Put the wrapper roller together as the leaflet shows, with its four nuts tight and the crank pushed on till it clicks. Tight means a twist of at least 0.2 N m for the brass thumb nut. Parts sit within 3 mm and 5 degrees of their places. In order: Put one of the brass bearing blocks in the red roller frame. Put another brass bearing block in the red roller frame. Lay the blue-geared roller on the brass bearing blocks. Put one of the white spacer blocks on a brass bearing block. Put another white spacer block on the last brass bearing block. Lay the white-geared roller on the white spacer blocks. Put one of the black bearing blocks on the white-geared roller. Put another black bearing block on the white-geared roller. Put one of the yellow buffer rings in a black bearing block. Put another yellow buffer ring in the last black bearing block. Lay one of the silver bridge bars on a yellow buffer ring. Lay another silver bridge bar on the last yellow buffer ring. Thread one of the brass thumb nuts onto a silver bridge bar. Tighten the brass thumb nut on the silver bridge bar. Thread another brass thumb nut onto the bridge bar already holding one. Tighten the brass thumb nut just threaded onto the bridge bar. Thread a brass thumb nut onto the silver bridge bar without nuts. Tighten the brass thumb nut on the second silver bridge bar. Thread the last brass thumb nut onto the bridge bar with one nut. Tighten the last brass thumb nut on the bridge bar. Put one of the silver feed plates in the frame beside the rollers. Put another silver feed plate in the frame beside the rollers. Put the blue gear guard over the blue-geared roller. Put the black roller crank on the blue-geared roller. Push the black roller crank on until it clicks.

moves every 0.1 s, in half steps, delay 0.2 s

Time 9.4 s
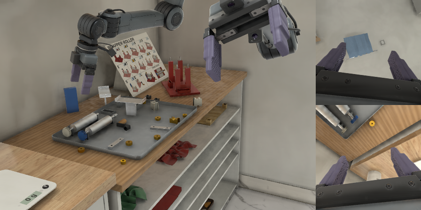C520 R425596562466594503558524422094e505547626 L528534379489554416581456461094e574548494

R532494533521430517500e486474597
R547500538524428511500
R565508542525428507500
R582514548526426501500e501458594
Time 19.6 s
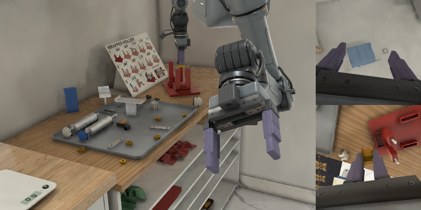C520 R522616709500600499489501599023e532472698 L528574379489554416581456461094e574588494

R507516544500492500500
R503536523500496500500
R500538508
R502530502
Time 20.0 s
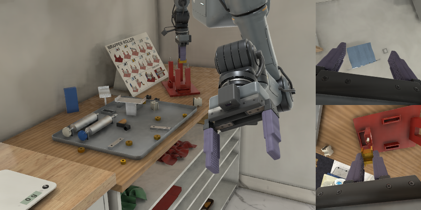C520 R524619720500600500482500598023e531476700 L528574379489554416581456461094e574588494

R500518500
R500506500
hold
hold
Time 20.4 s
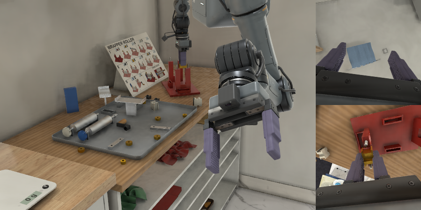C520 R524623720500600500482500598023e530480701 L528574379489554416581456461094e574588494

R500504502
R500510502
R500516500
R500520500
R500532500
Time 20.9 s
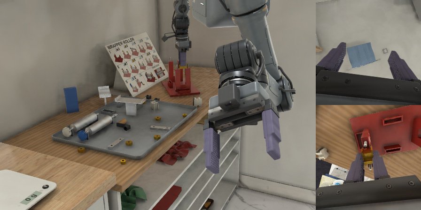C520 R524625720500600500482500598023e530482702 L528574379489554416581456461094e574588494

R500542500
R500548500
R500548500
R500546500
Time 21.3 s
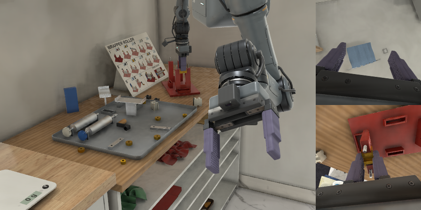C520 R524633720500600500482500598023e529490704 L528574379489554416581456461094e574588494

R500542500
R500532500
R500520500500498500500
hold
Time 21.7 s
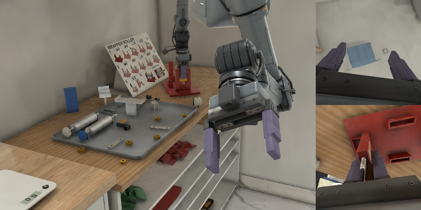C520 R524643720500600500482500598023e528499705 L528574379489554416581456461094e574588494

hold
hold
hold
R500500500500500500515
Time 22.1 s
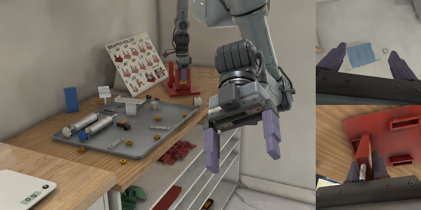C520 R524644720500600500481500598023e528500705 L528574379489554416581456461094e574588494

R500500500500500500509
hold
hold
hold
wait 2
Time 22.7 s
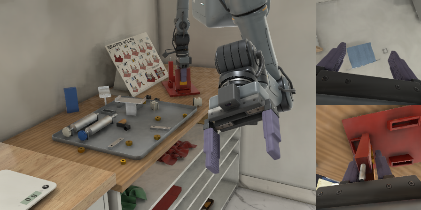C520 R524644720500600500481500598032e528500705 L528574379489554416581456461094e574588494

hold
R500488500
R500472500
R500448502
R500426502e517430489
R500416500
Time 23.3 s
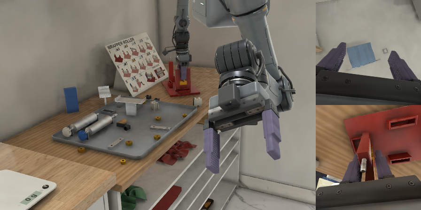C520 R524638720500600500481500598032e528494704 L528574379489554416581456461094e574588494

R498418498
R489436492
R477456485
R457478471
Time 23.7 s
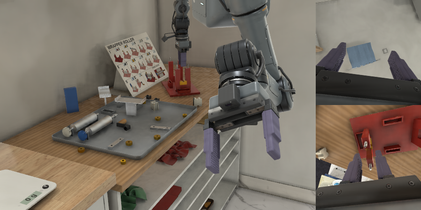C520 R522620719500600500481500598032e531478700 L529574379489554416581456461094e574588494

R439496459500500500507
R427514448500498500500
R419528445
R421542445
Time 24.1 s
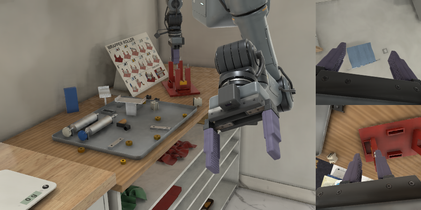C520 R508620710500600500480500598033e530477700 L529574379489554416581456461094e574588494

R425552448500498500500
R427556448
R427556448500498500500
R427556450
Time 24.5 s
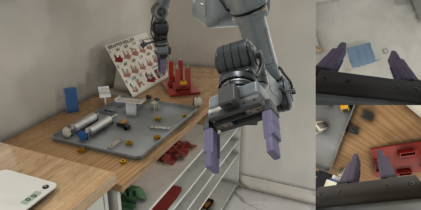C520 R491631698500600500479500598039e526492704 L529574379489554416581456461094e574588494

R427554450
R432550453500498500500
R441544459
R457532471
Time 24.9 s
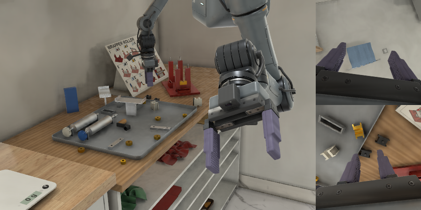C520 R476643687500600499478501598039e521514704 L529574379489554416581456461094e574588494

R475520483
R487508491
hold
R500500500
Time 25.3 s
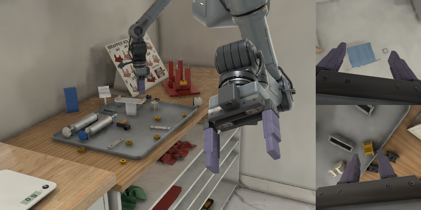C520 R471647684500600500478500598039e519523703 L528574379489554416581456461094e574588494

hold
R500502500
R502510500
R502520500
R502530500
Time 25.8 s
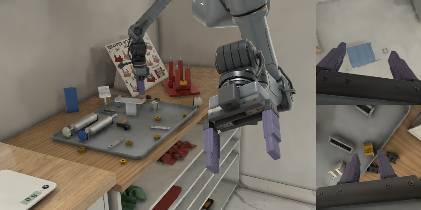C520 R471648684500600500478500598039e518524702 L528574379489554416581456461094e574588494

R500538502
R500534500500500502500
R500524500
hold
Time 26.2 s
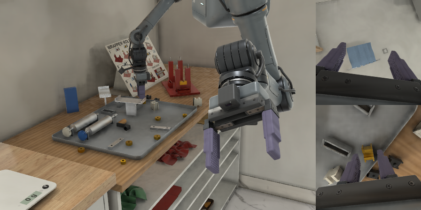C520 R471656684500600500478500598039e518529701 L528574379489554416581456461094e574588494

R498502500
R500500500502500500461
hold
hold
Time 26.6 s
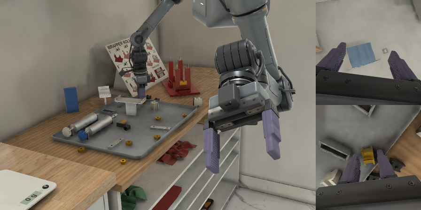C520 R471657684500600500478500598039e518531701 L528574379489554416581456461094e574588494

hold
hold
hold
hold
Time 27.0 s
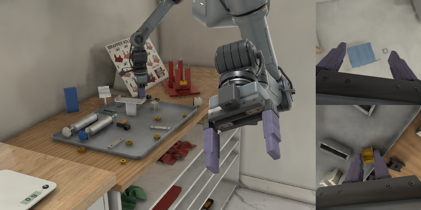C520 R471657684500600500478500598023e518531701 L528574379489554416581456461094e574588494

hold
R500488500
R500474500
R499458504
R504446511
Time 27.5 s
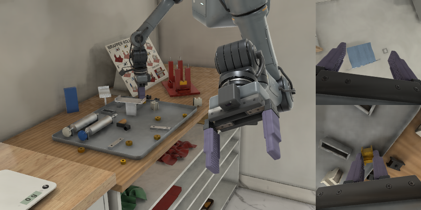C520 R471654684500600500478499598023e518528701 L529574379489554416581456461094e574588494

R513448525
R524458542
R537462561
R544462574498502500500
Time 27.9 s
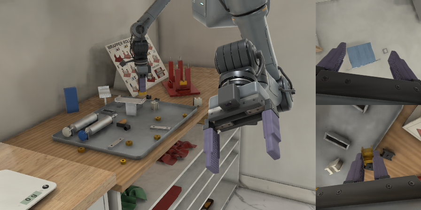C520 R474643689500600501478499598023e520517704 L528574379489554416581456461094e574588494

R546462583
R546462583
R547462581
R547462581500502500500e513452497
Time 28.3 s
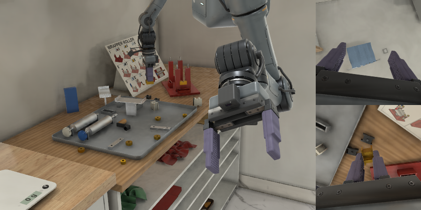C520 R484635707500600500479500598023e524501705 L528574379489554416581456461094e574588494

R546462583e515456495 Le498502500
R546460583e511460494
R549460581
R549462581
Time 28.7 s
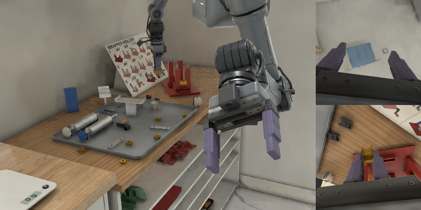C520 R494626725500600499480500598023e526491704 L528574379489554416581456461094e574588494

R549464581500502500500
R546462583
R546464583
R547470581
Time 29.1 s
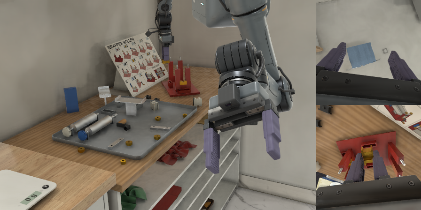C520 R505618743499600499481501598023e528486703 L528574379489554416581456461094e574588494

R542484572502502498500
R535502558
R523522539
R514536523500500500500
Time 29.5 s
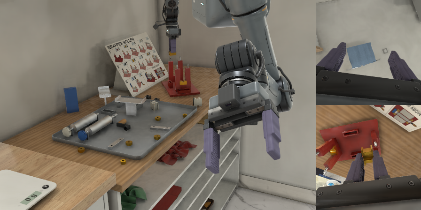C520 R514614759500600500481500598023e528489704 L528574379489554416581456461094e574588494

R506536509
R502528502
R500514502
hold
